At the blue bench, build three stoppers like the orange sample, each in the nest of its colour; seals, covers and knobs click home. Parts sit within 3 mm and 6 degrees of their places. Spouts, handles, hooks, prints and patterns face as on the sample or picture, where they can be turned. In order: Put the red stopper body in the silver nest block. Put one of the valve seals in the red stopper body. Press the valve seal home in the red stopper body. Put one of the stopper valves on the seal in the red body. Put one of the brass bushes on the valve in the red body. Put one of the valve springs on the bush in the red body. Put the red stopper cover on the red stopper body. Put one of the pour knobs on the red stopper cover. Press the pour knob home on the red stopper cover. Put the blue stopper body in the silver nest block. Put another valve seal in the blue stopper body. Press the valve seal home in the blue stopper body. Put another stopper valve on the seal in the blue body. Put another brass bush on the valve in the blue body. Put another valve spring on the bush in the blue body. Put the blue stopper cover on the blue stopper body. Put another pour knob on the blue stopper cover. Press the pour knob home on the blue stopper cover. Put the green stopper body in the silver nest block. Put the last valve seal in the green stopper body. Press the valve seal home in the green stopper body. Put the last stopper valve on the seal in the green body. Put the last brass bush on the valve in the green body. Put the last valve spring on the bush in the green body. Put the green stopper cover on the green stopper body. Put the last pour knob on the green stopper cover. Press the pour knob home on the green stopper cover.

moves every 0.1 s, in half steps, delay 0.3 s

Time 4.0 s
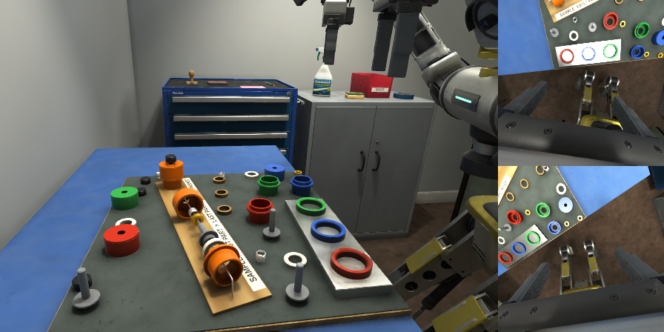C520 R548508456500600500519500598110e601465503 L549507370500600500518500598110e595467317

hold
R500494500 L500494500
R500480500e500482500 L500480500e500482500
R500464500e500464500 L500464500e500464500
R502454499e500454500 L500454500e500454500
R500456500e500456500 L500456500e500456500
R500462500e500458500 L500462500e499458498
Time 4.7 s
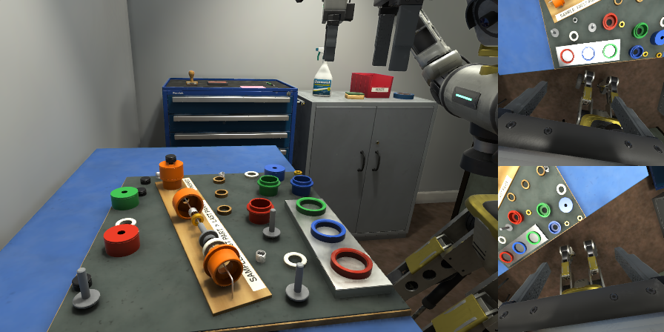C520 R548503456500600500519500598110e601462503 L549502370500600500518500598110e595463317

R500478500e500472503 L500478500e499472498
hold
hold
hold
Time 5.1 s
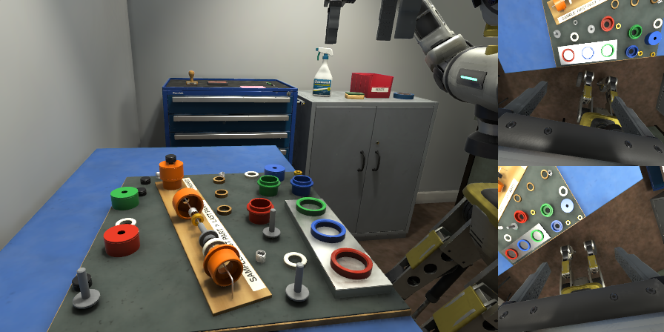C520 R548495456500600500519500598110e601453503 L549494370500600500518500598110e595455317

hold
hold
B500500495
B500500487
B500500477
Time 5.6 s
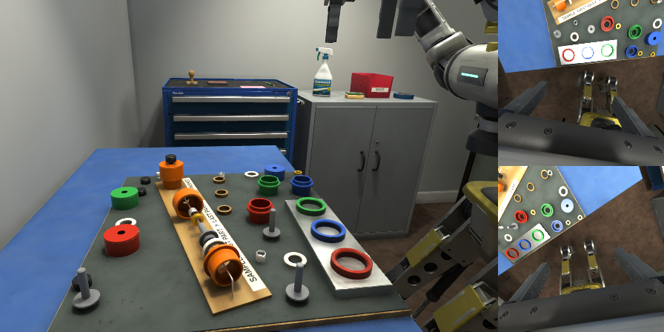C520 R548496456500600500519500598110e601453504 L549494370500600500518500598110e595455317

B500500467
B500500458
R501500502 L500500503 B500500450
B500500443
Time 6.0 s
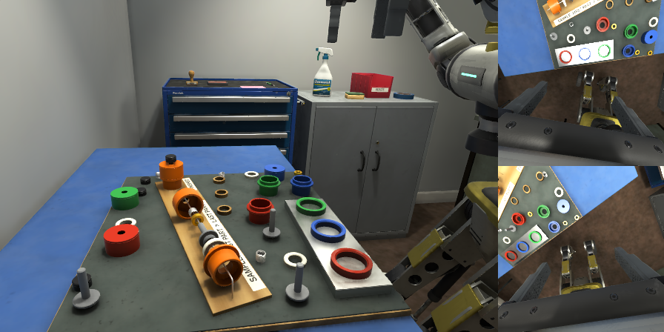C520 R551495462500600500525500597110e607453506 L547494376500600500525500597110e589455320

B500500436
B500500430
B500500425
R501500502 B500500422
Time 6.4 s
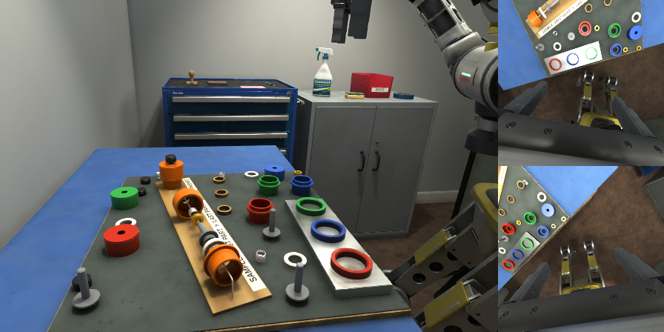C520 R560496476500600500541500591110e623453510 L541494392500600500540500592110e574454330

B500500420
B500500418
B500500418
B500500419
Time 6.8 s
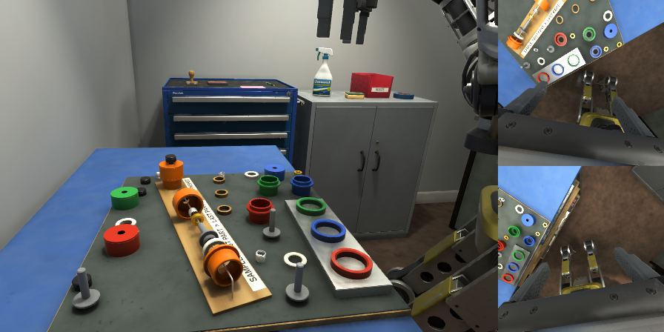C520 R577496493500600500560500580110e645453512 L539494416500600500560500580110e556454347

B500500421
B500500425
B500500429
L500500500 B500500435
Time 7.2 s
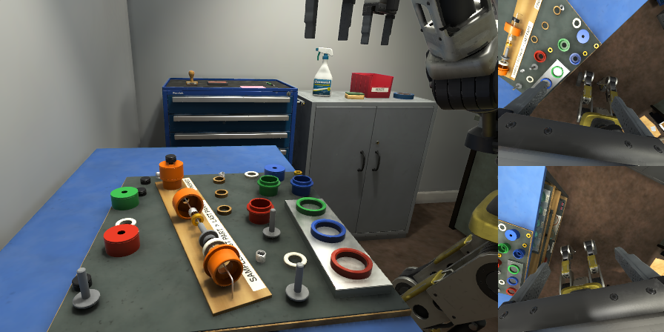C520 R598496506500600500578500563110e669453508 L542494440500600500578500563110e542454369

B500500441
B500500449
B500500457
R497498500 L499500498 B500500465
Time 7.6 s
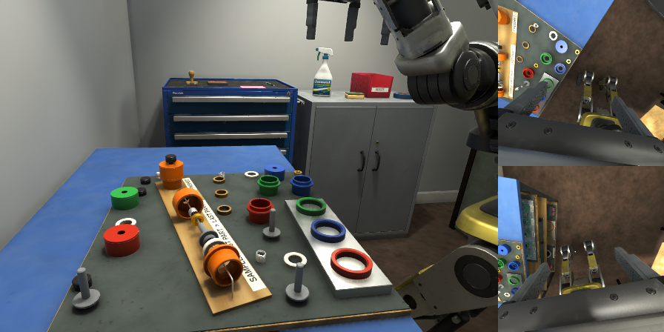C520 R617496512500600500589500546110e687453500 L550494459500600500589500546110e536454390

B500500474
B500500484
L499500498 B501500494
B508500499
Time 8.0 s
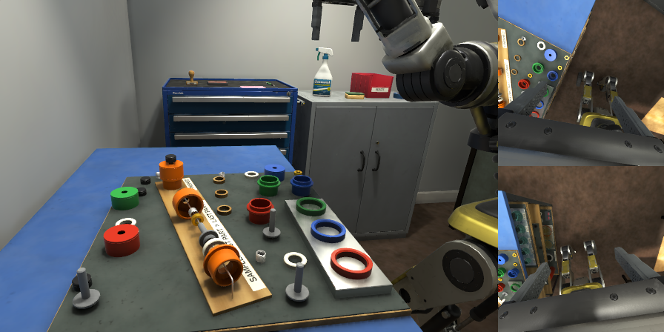C520 R627495514500600500593500536110e695453494 L555494468500600500593500536110e533455401

B521500500
R498502504 B535500500
R497504507 B547500500
B556500500
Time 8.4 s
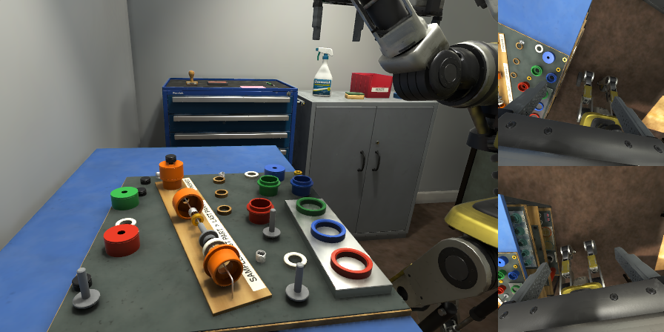C520 R627495517500600500594500535110e695453497 L554494472500600501594500535110e532455406

B560500500
B559500500
B554500500
B545500500
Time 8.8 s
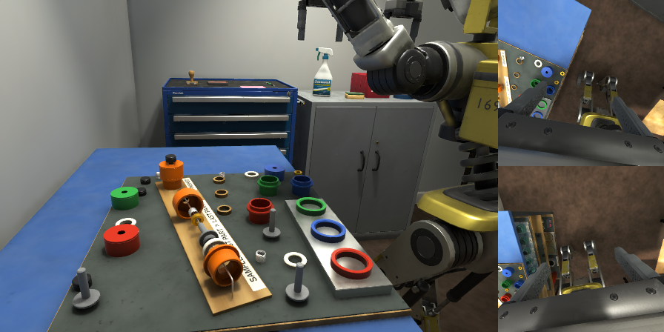C520 R619495539500600500594500535110e687453518 L546494494500600500594500535110e524455427

B533500500
B518500500
B505500502
B499500508
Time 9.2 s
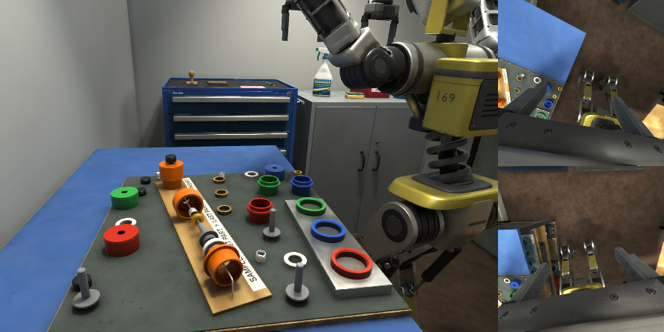C520 R612496557500600500594500535110e681453534 L539495512500600500594500535110e518455442

B499500518
B500500530
R497502502 B500500540
L498500497 B500500549
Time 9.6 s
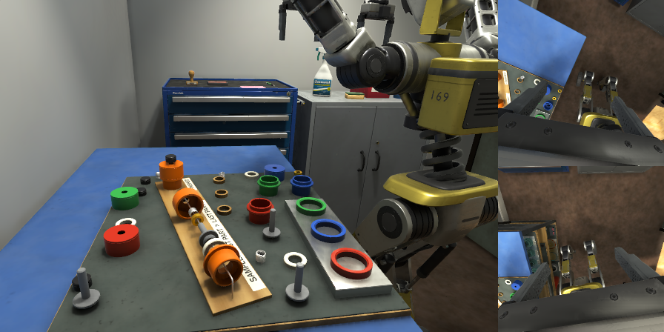C520 R609495558500600500593500537110e677453540 L537494511500600500593500538110e517455444

B501500557
B501500565
B500500571
R499500498 B500500575
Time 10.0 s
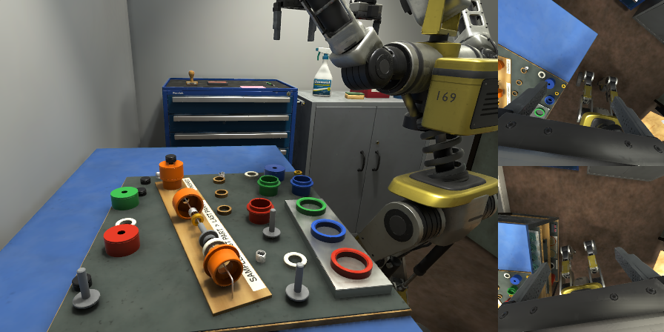C520 R597495556500600500588500548110e669453544 L532494501500600500588500548110e519455434

B500500578
L500500500 B500500581
R500500500 B500500581
B500500580
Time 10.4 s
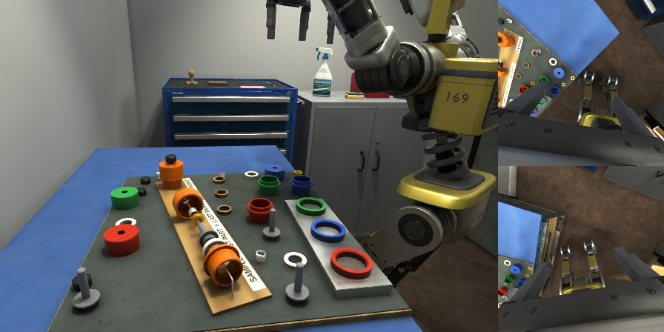C520 R577495548500600500575500566110e650453552 L525494480500600500575500566110e526455412

B500500577
B500500574
B500500569
B500500562
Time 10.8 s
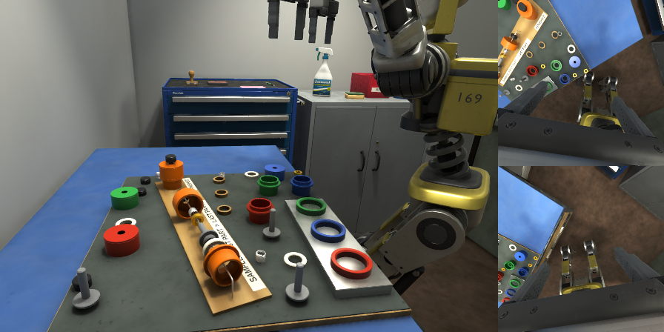C520 R554495533500600500555500583110e621453556 L522494453500600500555500584110e544455386

B500500554
R501500502 B500500545
B500500536
L500500503 B500500526
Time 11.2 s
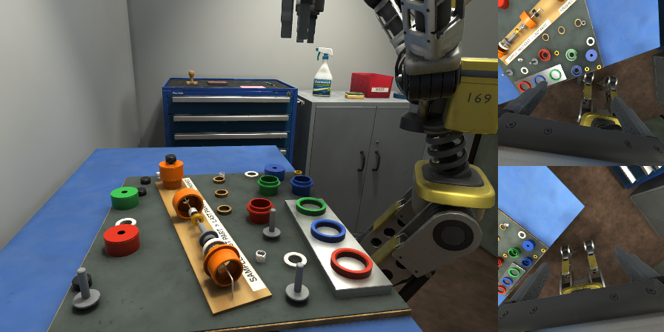C520 R542495518500600500538500592110e603453554 L525494434500600500538500592110e559455372

B500500515
R501500502
hold
hold
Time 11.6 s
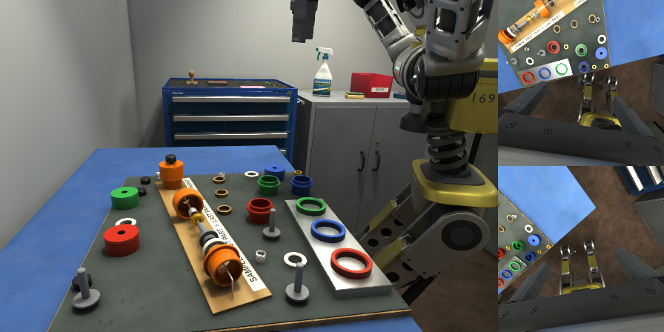C520 R537495511500600500531500595110e595453552 L528494426500600500530500595110e566455367

hold
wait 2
L498500494500498500500
L495498486501496502500
L492498479502492503500e514504488
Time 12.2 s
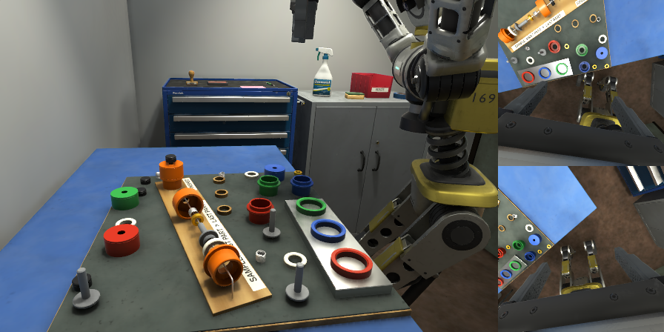C520 R537495512500600500531500595110e596453552 L528494426500600500530500595110e566455367

L491498470501490504500e520502483
L491498463501488504500e522506479
L488498455503486505500e524510475
L486500446503482505500e528514470
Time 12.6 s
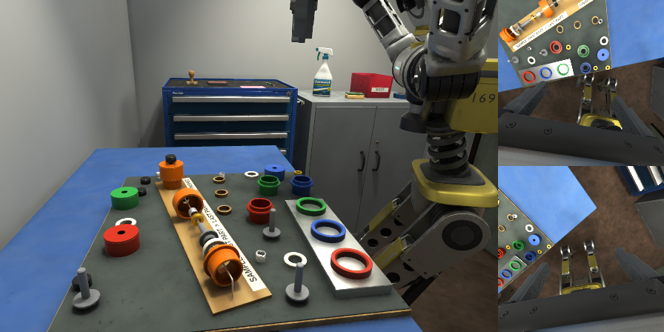C520 R537496512500600500531500595110e596453552 L526494423498600501526499596110e569456365

L487502440503482505500e531518468
L491504435503480505500e532524465
L490508431506480505500e532528463
L491514428508480504500e534532461
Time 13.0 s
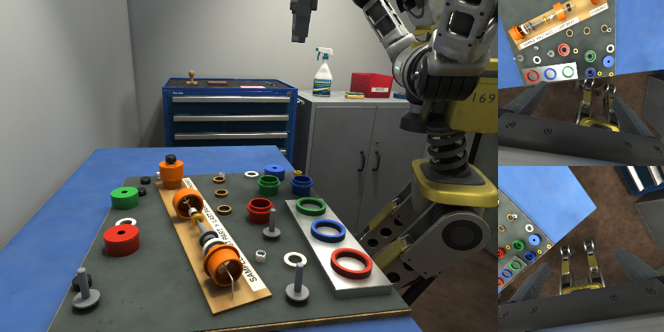C520 R537495512500600500531500595110e596453552 L524494413495600503515498599110e575459359

L495522427508480501500e532538463
L496528429508480501500e530544462
L497534433510480500500e526548464
L498542438510484498500e522552465
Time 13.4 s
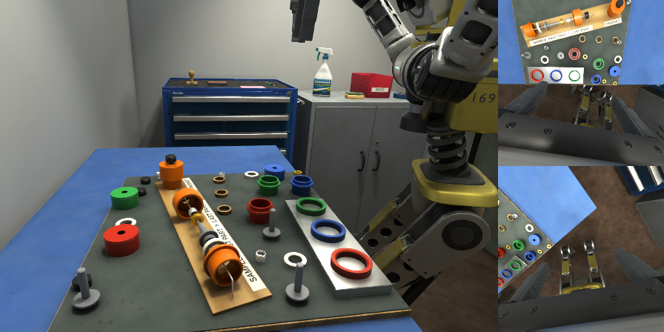C520 R537495512500600500531500595110e596453552 L522496398491599507501493600110e582466350

L498550445510486498500e517556468
L498556455509488496500e511560470
L496560466511492495500e503560476
L493562476510496493500e495560479
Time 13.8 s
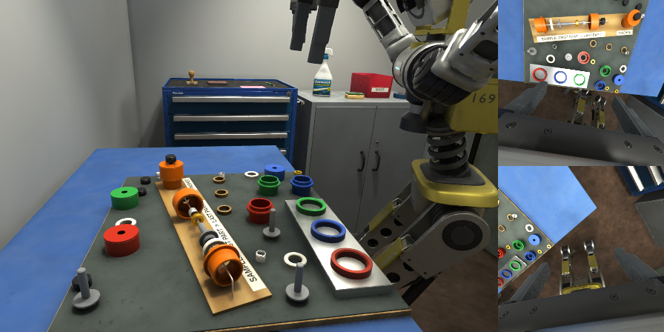C520 R537495512500600500531500595110e596453552 L522504384490598514487485598110e587478343

L492564486508500494500e488560484
L492564499505502494500e481562487
L490562510505504494500e473556492
L485560518504508495500e470548496
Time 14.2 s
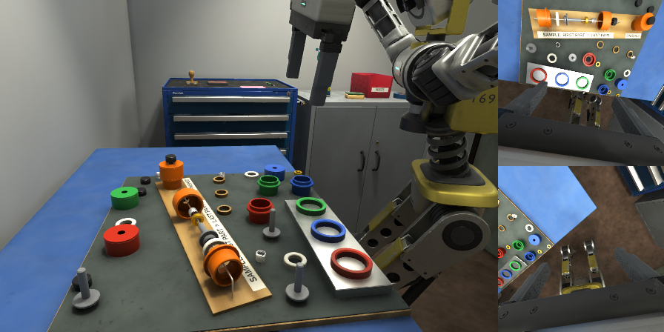C520 R537495512500600500531500595110e596453552 L521517377493597522482477596110e586491338

L485556523501512494500e466544500
L484548529499512496500e462540502
L484542533498514497500e457532506
L485538535494516499500e457522508
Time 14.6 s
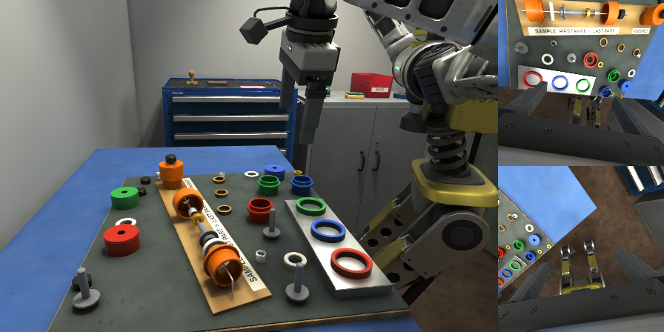C520 R537495512500600500531500595110e596453552 L518531379498597526485474596110e580502337

L485532535492516499500e459516512
L486526532490514500500
L486522529491514501500
L487518526490514502500e466502514
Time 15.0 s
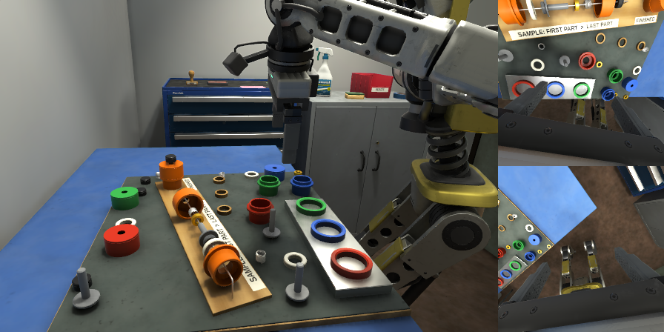C520 R537495512500600500531500595110e596453552 L514539387503597523495477597110e571507339

L487514524488514504500e467502516
Re500500503 L487510519488512504500e472490512
L489508515488510504500e478488513
Re500504500 L488502514488510504500e478482513
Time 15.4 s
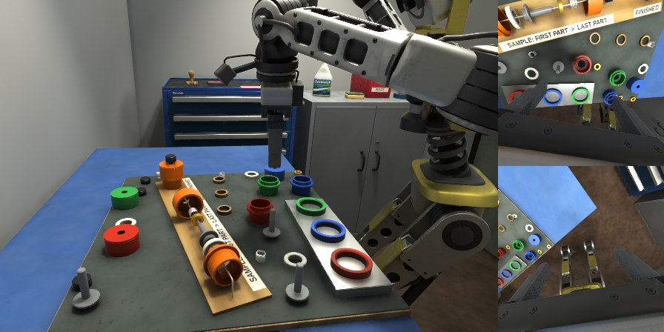C520 R537495512500600500531500595110e596453552 L511544393504599515506485599110e563508342

L491502511490508502500e481488511
L492502506491506504500e487490509
L495502503492506503500e490490507
L495500503494504502500
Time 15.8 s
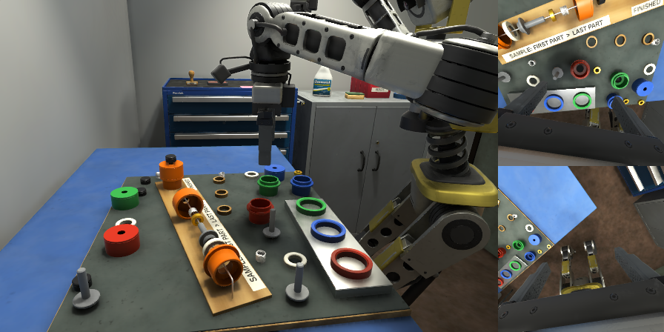C520 R537496512500600500531500595110e595453552 L509545396502600506514494599110e559506344

L497500502496502501500
hold
hold
R502510503
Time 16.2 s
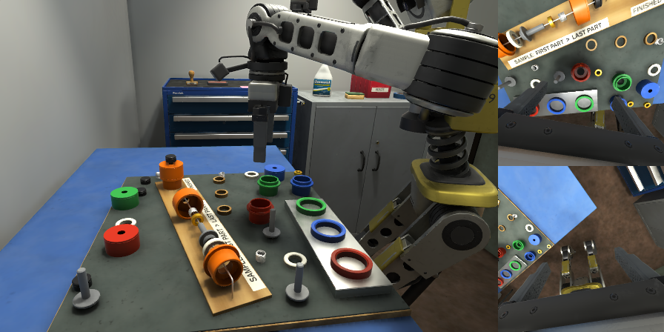C520 R537495512500600500531500595110e595453552 L508545397500600500517499598110e557504346

R504524509
R505544518
R506558523e510516527
R508570529e510520532 L500502500
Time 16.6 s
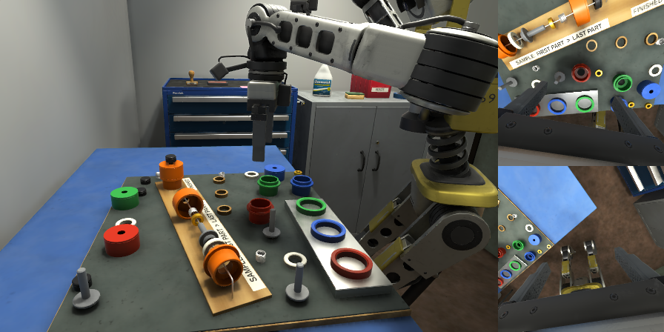C520 R538497512500600500531500595110e596454554 L508545397500600500517500598110e557504346

R510578532e511524536 L499508498500502503460
R510584532e509528537 L500532500
R510582532e507530534 L500558500
R510574527e505528531 L500578500
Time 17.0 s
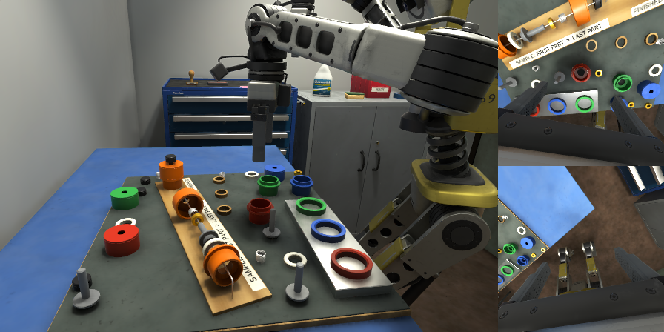C520 R539510517500600500531500595110e598459561 L508546397500600500517500598110e557504345

R510566525e503524525 L500586500
R508548519 L500582500
R504530512 L500570500
R502514506 L500540500
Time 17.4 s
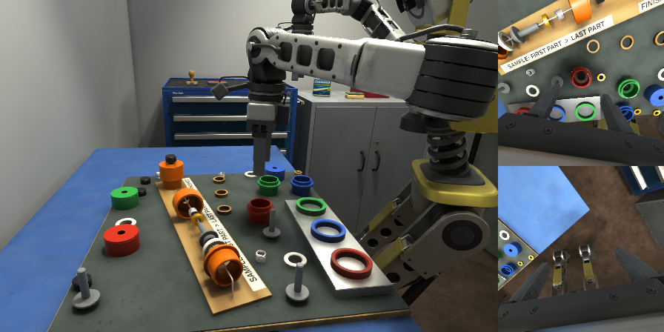C520 R541527524500600500531500595110e599464567 L508559397499600500518500598070e558507345

R501506502
L500500500
hold
L500502500
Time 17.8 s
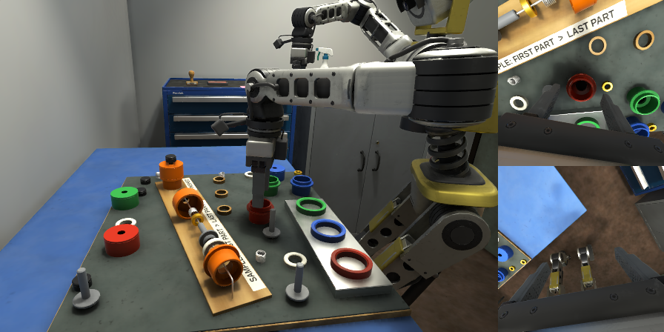C520 R542533526500600500531500595110e599466569 L508571397499600500518500598070e557508345

L500512500
L500526500502498499500
L500532500
L500530500500500500494
L500520500
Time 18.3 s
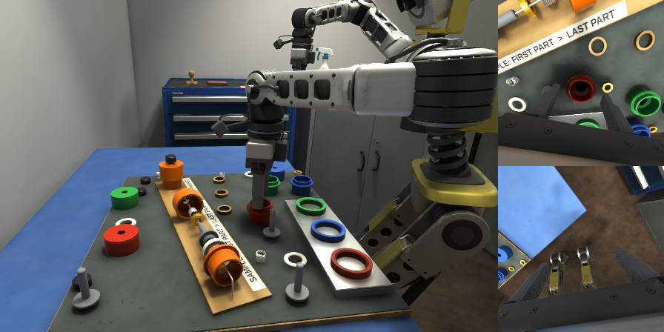C520 R542533526500600500531500595110e599466569 L508572397499600500518500598070e557509345

L500512500
L500506500
hold
hold
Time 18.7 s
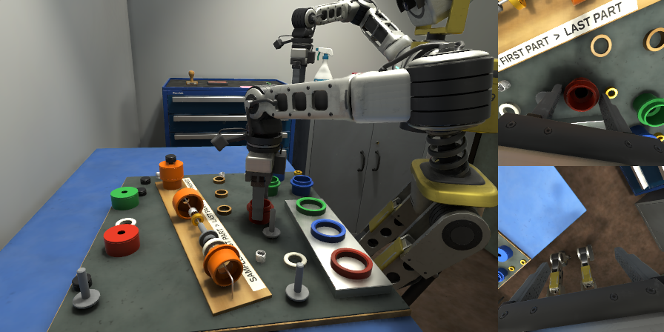C520 R542533526500600500531500595110e599466569 L508578397500600500518500598064e557509345

L500500500500500500494
hold
L500500500500500500494
hold
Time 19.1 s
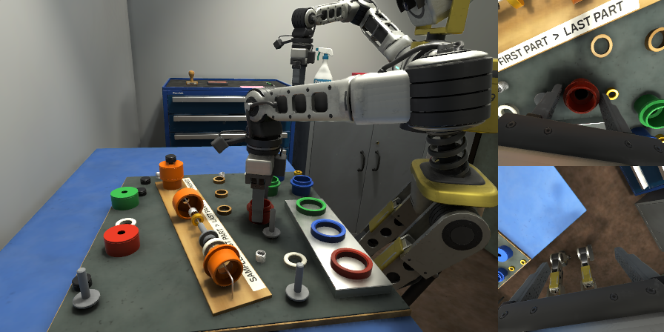C520 R542533526500600500531500595110e599466569 L508579397500600500518500598058e557509345

L500500500500500500494
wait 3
L504472495
L511442488499500498500
L520422476
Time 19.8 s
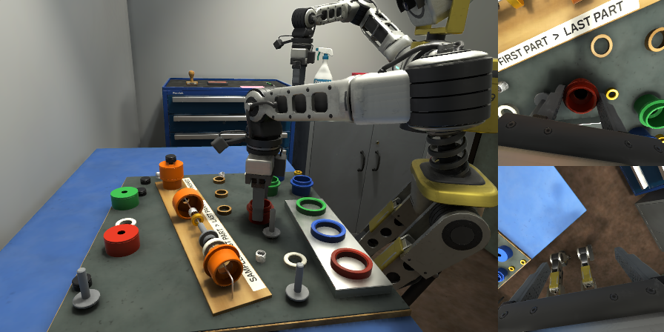C520 R542533526500600500531500595110e599466569 L508579397500600500518500598055e557509345

L529420465
L540434452
L548454439
L557480428e589526474
